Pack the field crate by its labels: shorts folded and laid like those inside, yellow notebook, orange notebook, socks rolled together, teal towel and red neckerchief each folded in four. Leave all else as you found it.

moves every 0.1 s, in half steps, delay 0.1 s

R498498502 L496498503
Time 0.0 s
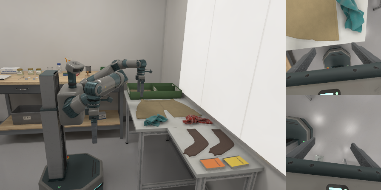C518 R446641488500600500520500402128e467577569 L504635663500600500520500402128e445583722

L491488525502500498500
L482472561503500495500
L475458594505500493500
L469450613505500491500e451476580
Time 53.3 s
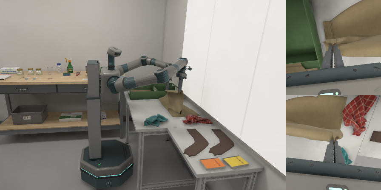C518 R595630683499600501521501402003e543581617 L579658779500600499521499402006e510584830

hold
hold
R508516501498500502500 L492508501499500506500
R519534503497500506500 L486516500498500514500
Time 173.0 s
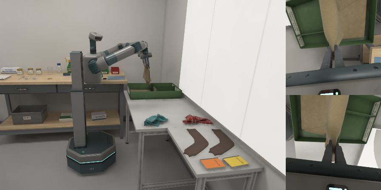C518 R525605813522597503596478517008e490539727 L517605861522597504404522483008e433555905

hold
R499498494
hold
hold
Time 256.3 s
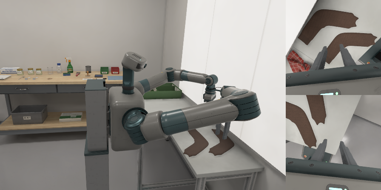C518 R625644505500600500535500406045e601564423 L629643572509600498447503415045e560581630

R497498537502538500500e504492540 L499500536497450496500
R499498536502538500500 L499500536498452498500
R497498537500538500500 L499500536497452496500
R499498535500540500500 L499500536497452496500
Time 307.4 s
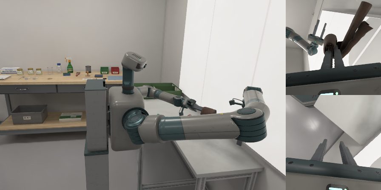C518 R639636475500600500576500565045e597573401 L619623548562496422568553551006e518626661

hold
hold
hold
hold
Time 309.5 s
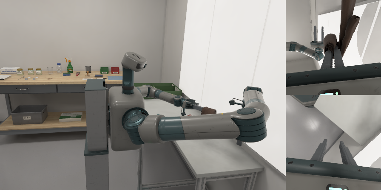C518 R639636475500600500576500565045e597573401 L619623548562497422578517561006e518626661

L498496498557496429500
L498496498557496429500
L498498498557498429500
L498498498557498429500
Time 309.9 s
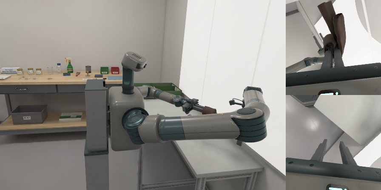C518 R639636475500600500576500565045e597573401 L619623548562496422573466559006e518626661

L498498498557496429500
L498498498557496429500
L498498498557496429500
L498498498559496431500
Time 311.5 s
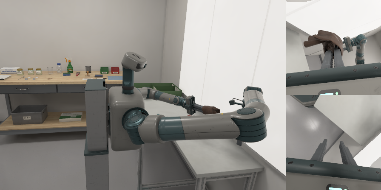C518 R639636475500600500576500565045e597573401 L619623548562497421480403489006e517630661

hold
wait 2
R495492523500500498540 L497498496519498477500e509472505
R495488549500500498540 L497498496536498455500e507460505
R492482570500502500540 L496496499550496438500
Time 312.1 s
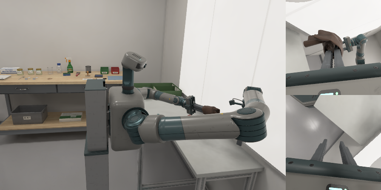C518 R639636475500600500576500565047e597573402 L619623548562497422478403487006e518629661

R492482576500502500532 L496498499553498434500
R490482576 L495498497553498434500
R490482576 L497496496555498434500
R490482576502502500500e516484570 L497498494555496434500
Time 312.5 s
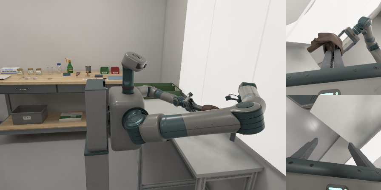C518 R639634488500600499577500564110e600571412 L619623548562496422446425461006e518625662

R492482576 L497498496555496432500
R492482576 L497498496555496432500
R492482576 L498498498555496432500
R490482574500502500500 L498498498555496434500
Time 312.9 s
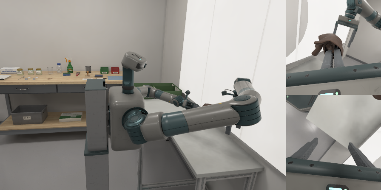C518 R638631500500600500577500564110e602568423 L619623548562497422426466443006e518626661

R492482574e505488576 L498498498553498434500
R490482574500502498500 L498498498553498434500
R492480576 L498498498555498434500
R492482576502502498500 L497498496555496432500
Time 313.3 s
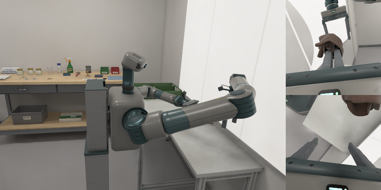C518 R637628515500600499578500563110e604565438 L619623548562496422424521439006e518626662

R492484570 L497498496552496436500
R493488549 L497498496536498455500
L497498496521498475500
hold
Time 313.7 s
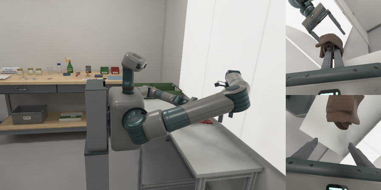C518 R636626525500600500578500562110e604565446 L619623548562496422437557447006e518626661

L497498496502500498490
hold
hold
hold
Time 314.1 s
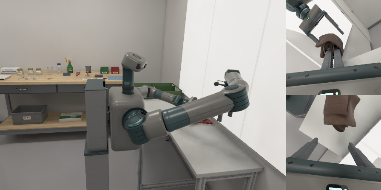C518 R636625526501600500578499562110e604565447 L619623548562496422439561449005e518627661

hold
L499496496502500498500
hold
hold
L498498498
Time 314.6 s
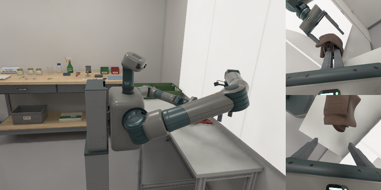C518 R636625526501600500578499562110e604565447 L619623548562496422440562449005e518626661

R498500498500500500514 L498498498498500502500
R491502507 L498498498484500518500
R484506516 L497498496471502536500
R477508523e499498524 L497498496459502550500
R473510526 L498498498455504555500
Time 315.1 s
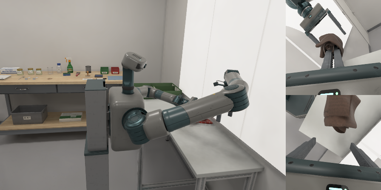C518 R635626528501600500578499562124e604565449 L619623548562496422432548444005e518627661

R472506530 L498498498453504557500
R470504532 L498498498454502559500
R469502535 L499498496452502559500
R467502535 L497498496455502557500
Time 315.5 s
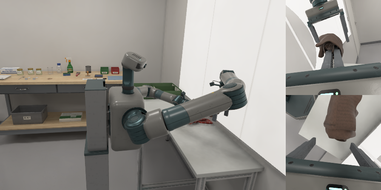C518 R631627533501600500578499562124e603564452 L619623548562496422422513438005e518626662

R467502535 L497498496467502541500
R467502535
R467502535
R470502532e495496535
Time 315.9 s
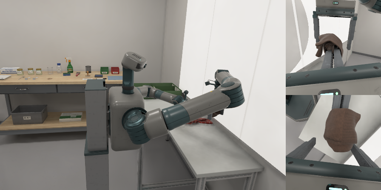C518 R626628539501600500578499562124e603564457 L619623548562497422423480440005e518626661

R477500523
hold
hold
hold
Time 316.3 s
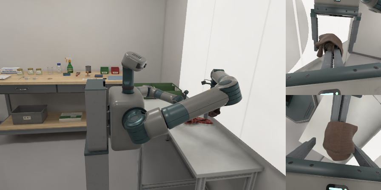C518 R622628544501600500578499562124e602563461 L619623548562497422423479440005e518626661

hold
L497498496498500500500
hold
hold
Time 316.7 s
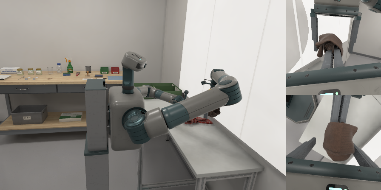C518 R622628544501600500578499562124e602563461 L619623548562497422423479440005e518626661

hold
R499500496500500500497
R499502496
R500508498500500500497
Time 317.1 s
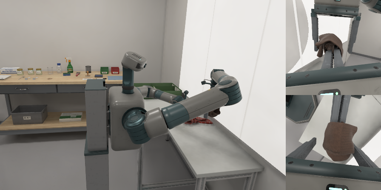C518 R622629544501600500578500562121e602563461 L619623548562496422423479440005e518627661

R498512498
R498514498500500500497
R497512496
R499506496500500500497
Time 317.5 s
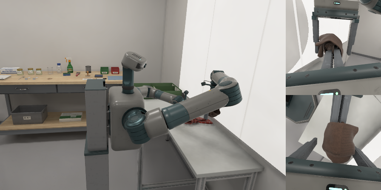C518 R622631544500600500578500562115e603564461 L619623548562496422423479440005e518627661

hold
R498498498500500500497
R498498498
R498498498500500500497
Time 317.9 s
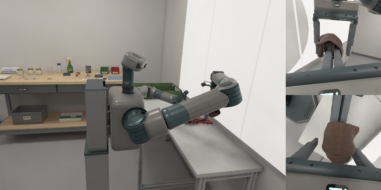C518 R622631544500600500578500562109e603565461 L619623548562496422423479440005e518627661

hold
R498498498500500500497
hold
R498498498502500500497
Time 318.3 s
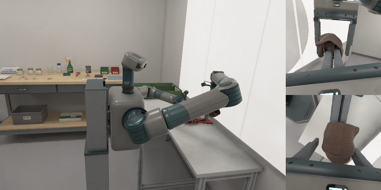C518 R622631544500600500578500562103e603565461 L619623548562496422423479440005e518627661

hold
R499498496500500500497
hold
R497498496500500500497
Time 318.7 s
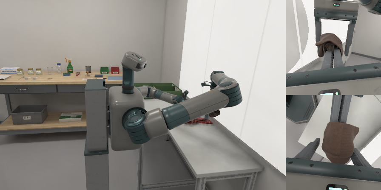C518 R622631544500600500578500562097e603565461 L619623548562496422423479440005e518627661

hold
R498498498500500500497
hold
R498498498500500500497
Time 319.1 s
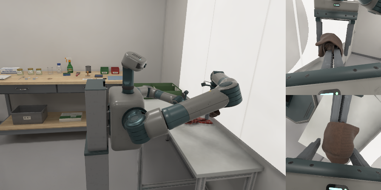C518 R622631544500600500578500562091e603565461 L619623548562496422423479440005e518627661

hold
R497498496500500500497
hold
R499498496500500500497
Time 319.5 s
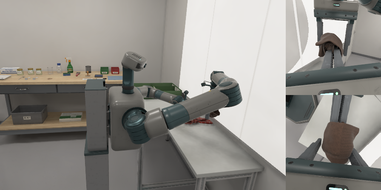C518 R622631544500600500578500562085e603565461 L619623548562496422423479440005e518627661

hold
R498498498502500498497
hold
R498498498500500500497
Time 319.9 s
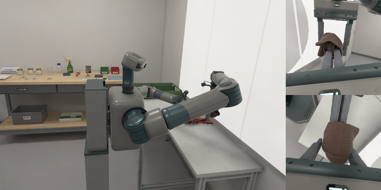C518 R622632544500600500578500562079e603565461 L619623548562496422423479440005e518627661

hold
R498498498500500500497
hold
R497498496500500500497
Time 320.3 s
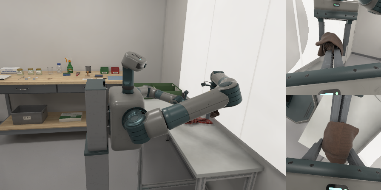C518 R622632544500600500578500562073e603565461 L619623548562496422423479440005e518627661

hold
R499498496500500500497
hold
R500498498500500500497
